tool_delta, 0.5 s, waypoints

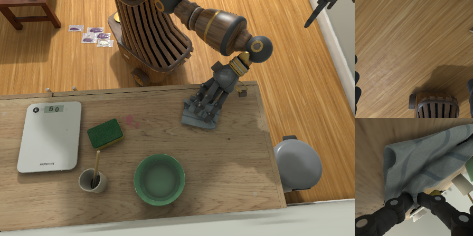R 81 686 339, -70 57 -43, 10 -52 -85, 1, tips 0 -9 145, 23 78 145, 0 9 146, -23 78 145. L 581 723 758, 0 100 0, -65 0 -76, 126, tips 0 76 145, 23 -74 147, 0 -74 147, -23 -74 147. Camera 713, 2 93 38, 100 -2 0

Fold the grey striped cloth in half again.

R500503498500500505499t500512494i500500500m500482492r500501499 L500499500
